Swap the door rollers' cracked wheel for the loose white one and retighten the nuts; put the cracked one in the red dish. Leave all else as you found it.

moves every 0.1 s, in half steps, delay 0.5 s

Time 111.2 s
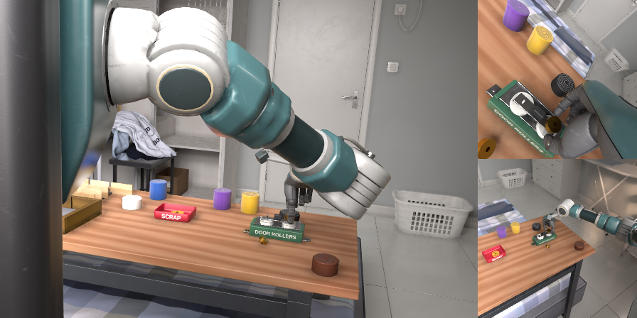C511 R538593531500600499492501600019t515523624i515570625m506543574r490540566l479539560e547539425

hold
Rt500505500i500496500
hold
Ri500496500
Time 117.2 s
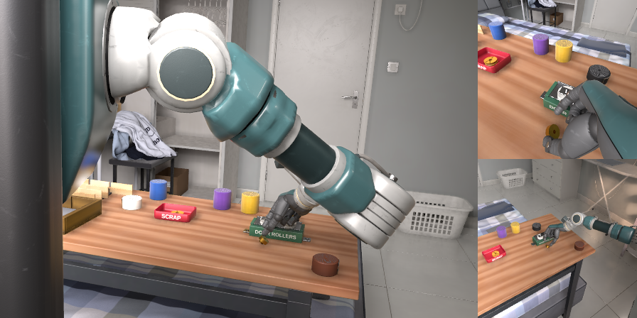C511 R522598516445583505510500600022t515521624i516572625m506544574r490541566l478539559e550546407

R498508499
R498508499
R498508499
R498510499
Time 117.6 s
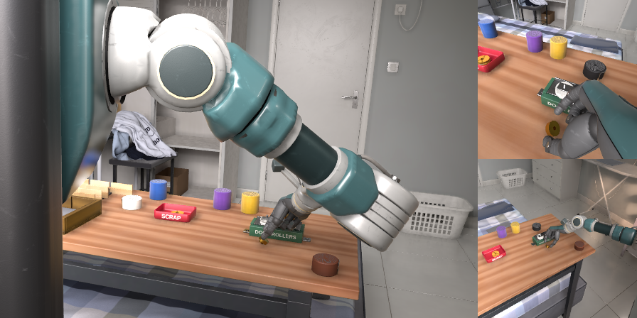C511 R522600516446584507514501599022t515521624i516572625m506544574r490541566l478539559e550547406

R498510499
R499508498
hold
hold
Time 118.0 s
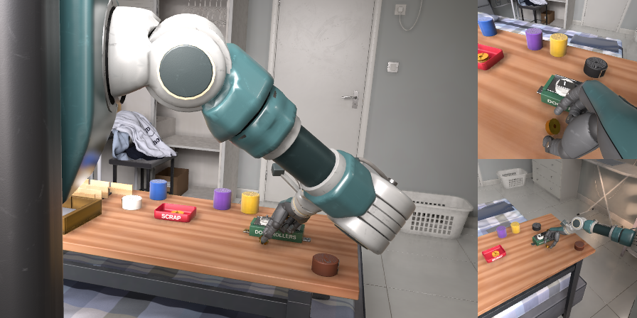C511 R522602516446584507514501599022t515521624i516572625m506544574r490541566l478539559e550548406

hold
Rt500505500i499496500
hold
Rt500505500
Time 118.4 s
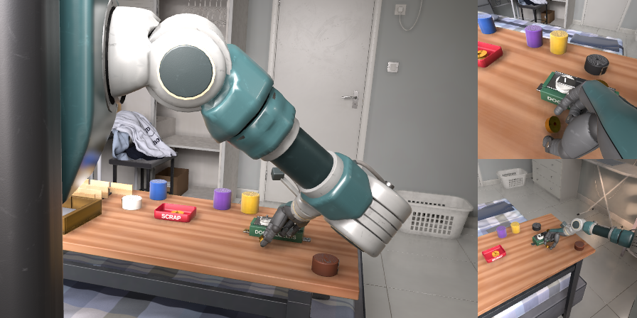C511 R522604516446584507514500599022t515521624i516572625m506544574r490541566l478539559e549549407

Rt500504500i500496500
Rt500504500i500496500
Rt500504500i500496500
Rt500504500i500495500
Rt500502499i500497499
Rt500507498i501492498m500500498r500500498l501500499
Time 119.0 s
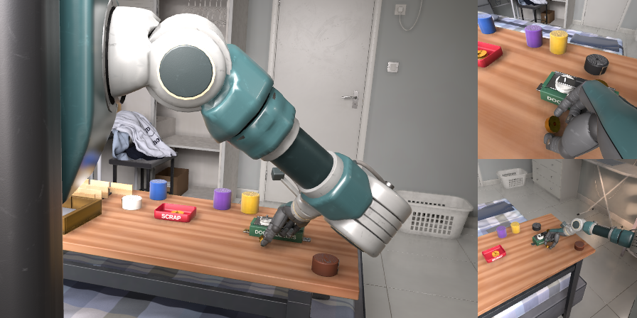C511 R522604516446584507514501599015t515526624i515569625m506544574r490541566l478539559e549549407

Rt501513496i502488496m500500497r500500497l501500497
R497486497t501514496i502487496
R497464497t501514496m500500497r500500497
R498452499502496493500m500500497r500500497l500500498e521472501
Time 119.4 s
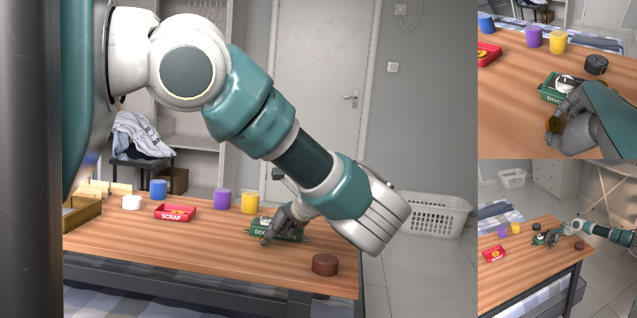C511 R522604516446584507514500599011t515529625i515566626m506544574r490541566l478539559e549549407

R496454499504488482500t502514496m500500497l500500498
R494458502504480476500m500500497r500500497l500501498
R495460503504476474500
R493460506506476474500m500500497r499500497l500501498
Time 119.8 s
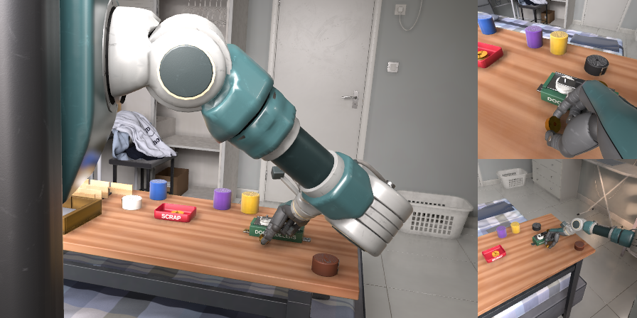C511 R522601516446584507514501599010t515530624i515564625m507544571r491540563l479539556e550548406

R496460507506476474500
R495464512505476472500m500500497r500501497l500501498
R497468519505478472500
R495478528506478474500
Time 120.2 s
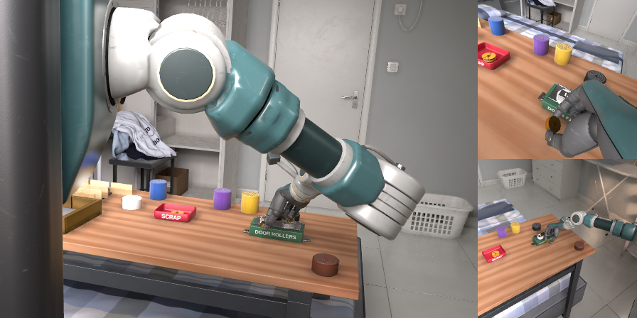C511 R522593516458591504502496600010t515530624i515565625m507544567r491540560l479540554e553542408

R496488532504478474500m500501498r499501499l500501499
R497496534503476472500
R499496535505476472500
R497498534506478474500
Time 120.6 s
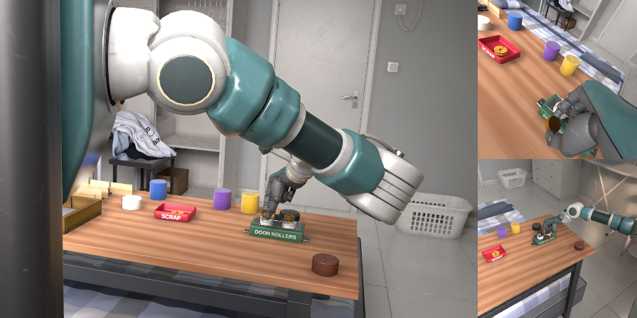C511 R522586520477597502484494599010t515530624i515565625m507544564r490541557l478541552e553538413

R495500530506480476500
R498500525505482478500
R499500519504486482500
R499500511503492489500
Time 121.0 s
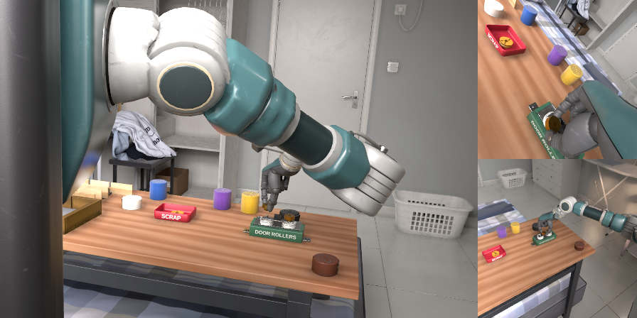C511 R523585527496600502466496594010t515530624i515565625m507545562r490542556l478542551e549538422

R497500503
hold
hold
R499500496
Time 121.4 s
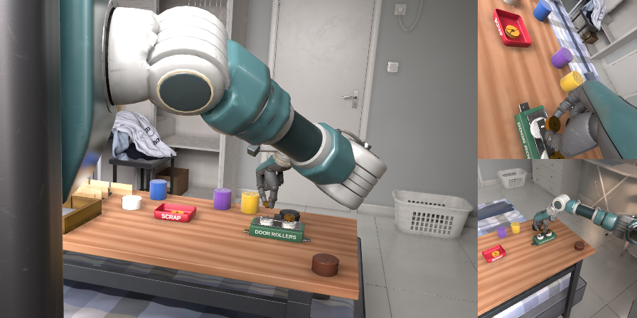C511 R523585533510599506454500589010t515530624i515565625m507545562r490542556l478542551e545538429

R499504496
R499508498
R499508498
R497508497
R497508497
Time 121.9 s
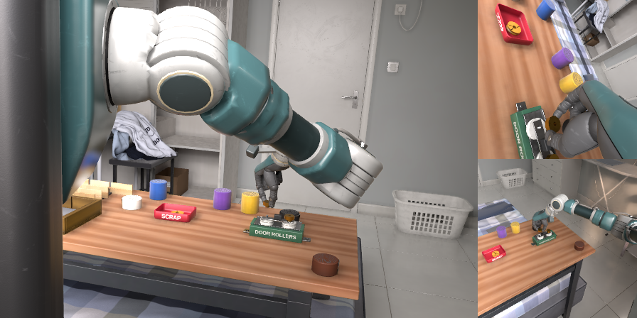C511 R523585534512599507452500588010t515530624i515565625m507545562r490542556l478542551e544538429

R497510497
R499508498
R499508498
R498508499
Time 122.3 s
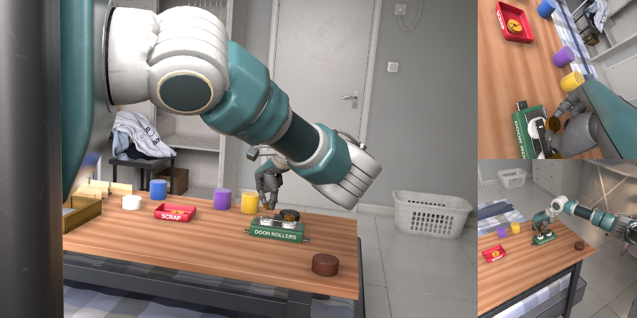C511 R523587534512599507453500588010t515530624i515565625m507545562r490542556l478542551e544539429

R497508497
R498508499
R499508498
R498508499
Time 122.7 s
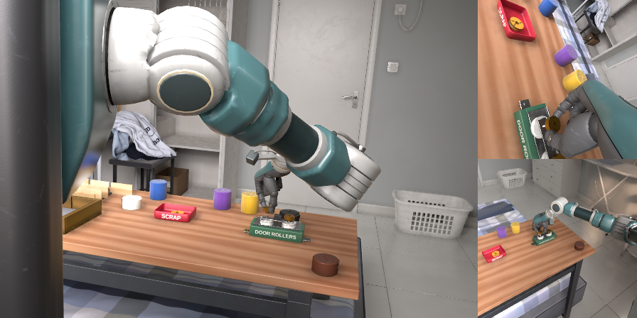C511 R523589534512599507452500588010t515530624i515565625m507545562r490542556l478542551e544540429

R497504497
R498498499
hold
hold
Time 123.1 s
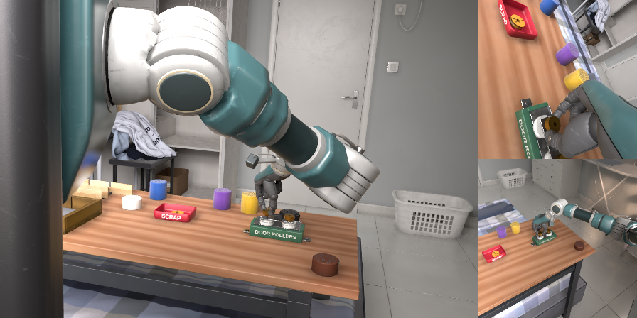C511 R523592534512599507453500588010t515530624i515564625m507545562r490542556l478542551e543541429

hold
hold
hold
R498498499500514500500
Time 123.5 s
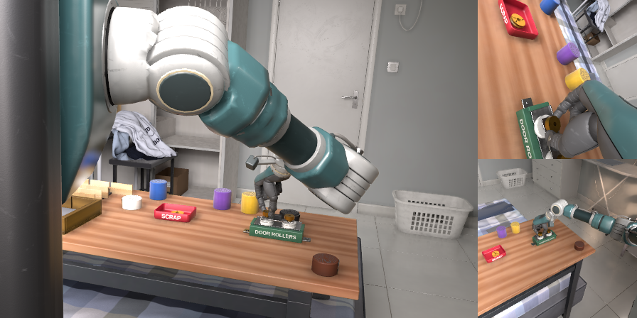C511 R523592534512599507453500588010t516530624i515564625m507545562r490542556l478542551e543541429

R498500499500530500500
R498500499500538500500
R498500499500540500500
R498500499500540500500
R498498499500540500500
R498498499500538500500
R499500498500538500500
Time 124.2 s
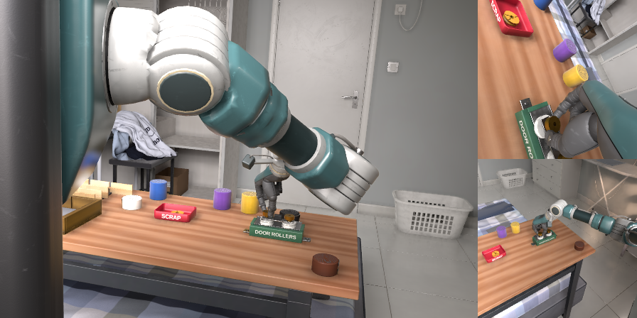C511 R523592534513599505465500594010t515529624i515564625m507545562r490542556l478542551e543542428

R499500498499538498500
R498500499499540498500
R498498499500540500500
R499498498500538500500
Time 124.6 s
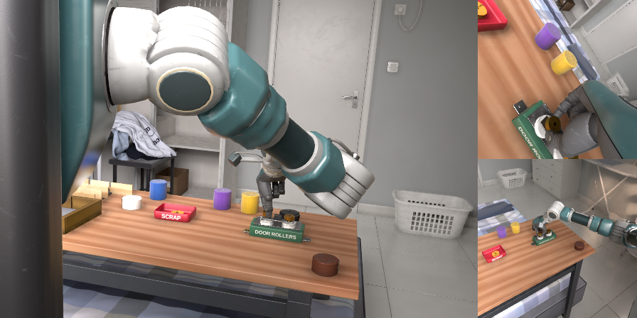C511 R523592534514599501493500600010t515530624i515564625m507545562r490542556l478542551e540544429

R499500498500538500500
R499500498500540500500
R500498500500540500500
R500498500499536498500
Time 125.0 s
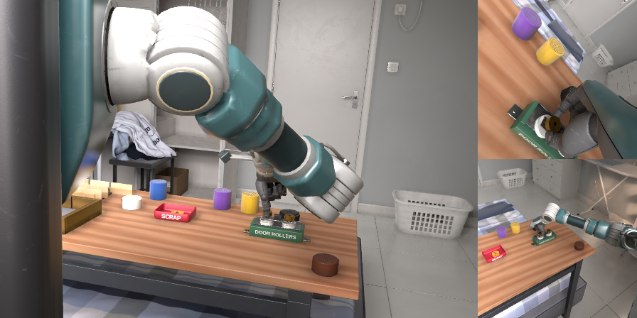C511 R523592534514599497521500598010t515530624i515565625m507545562r490542556l478542551e536547432

R499498498499522498500
hold
hold
R499500498500500500500t500510498i501490498r500501500
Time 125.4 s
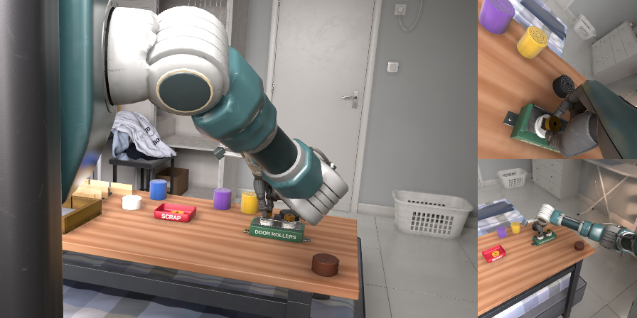C511 R523592534512599493548500588010t515530624i515565625m507545562r490542556l478542551e530549435

Rt500504499i501497499
Rt500499500i500501500r500499500
Rt500499500i500502500r500499500
Rt500498500i500502500
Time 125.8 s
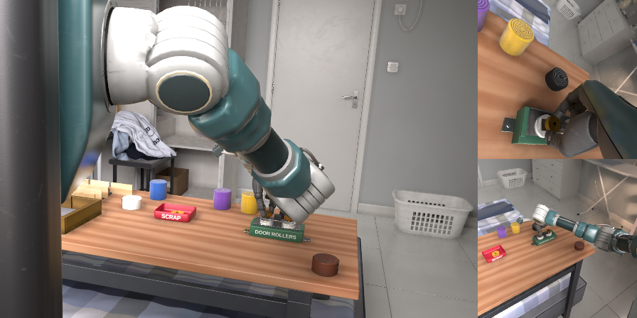C511 R523592534511599492559500581010t515530624i515564625m507545562r490542556l478542551e528549437

Rt500498500i500502500
Rt500497500i500503500
Rt500498500i500501500
Rt500498500i500501500m500499505r500499502l500500502
Rt500498500i500501500m500499506r500499506l501498504
R498496499500492500500m500501507r500499505l501497506
R498496499495456503500m499500506l500498503
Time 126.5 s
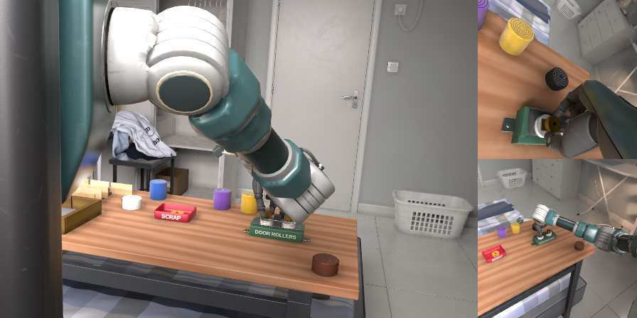C511 R523592534511599491559500581016t515525624i515568625m507545562r490541556l478542551e528549437

R501498498494424508500i500501500m500500502r500500502l500500502
R517498495505438517500m500500502r500500502l500500502
R528498497516472523500m500500502e545490459
R525496510515494517500r500500502
R512496524506500509500r500500502l501500501
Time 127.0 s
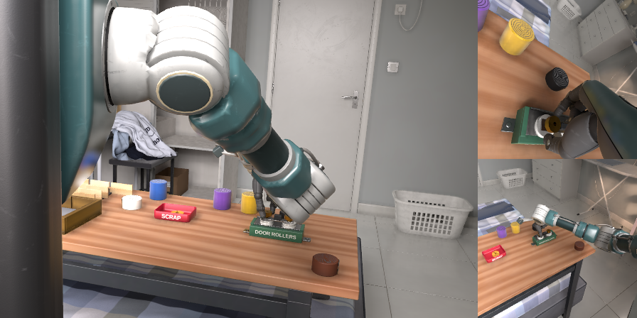C511 R523592534511599492555501584019t515524624i515570625m507545569r490540561l479540556e530548436

R492498519m500500502r500500502l501500501
R479500506r500500502
R469500502t502505500l500499501
R465500507t505506500m500500501
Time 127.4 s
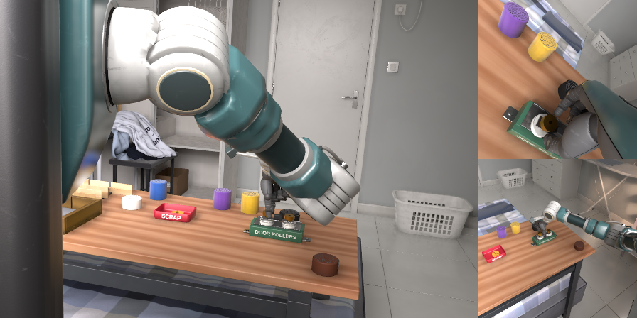C511 R527592534502600499523501597019t515523624i515570625m506544572r490540563l478540558e539546429

R465498515t507508500
R470500512t508512499
R474500472t505515498
R479498427
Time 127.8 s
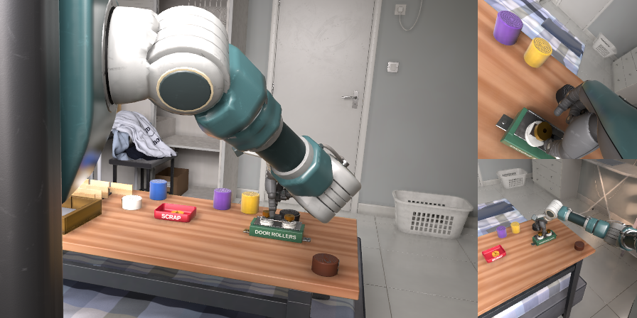C511 R526592537500600500523500597024t511519624i515571625m506544574r490540566l479540559e536546432

R498496436t499499500
R516496475t497496501
R527500499
R534500497t498497500
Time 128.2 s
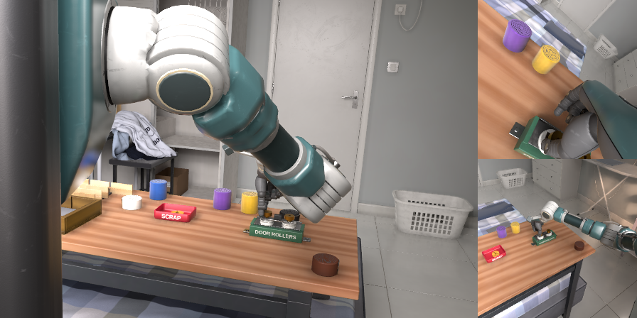C511 R519592540500600500523500597019t517523625i515571625m506544574r490540566l478539560e534548432

R536500487i498496500
R528498487i499492500
R520498522i500490499
R515500558i501492499
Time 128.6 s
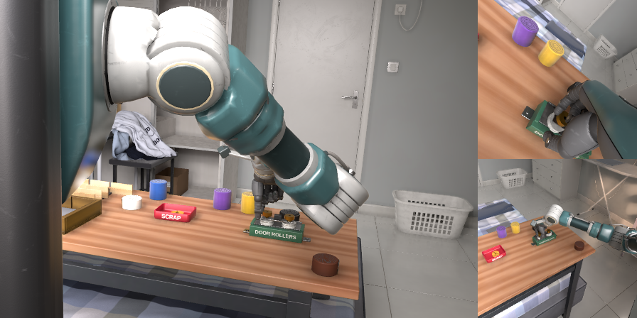C511 R519592531499600500522500598018t516525624i516572625m506544574r490540566l478539560e539548426

R499500550i500497499
R482500519i500501500
R474498503t502504500i500503500
R467498507t505506500
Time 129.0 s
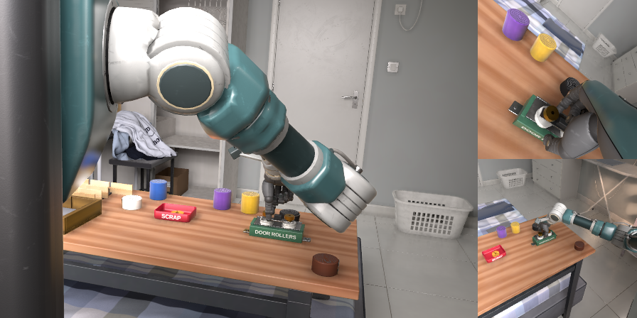C511 R526592530499600500523500597020t515523624i514573626m506544574r490540566l478539560e541547426

R465498515t507507500
R468498512t509511500
R474498472t507515499
R477498429t503511499e542508446
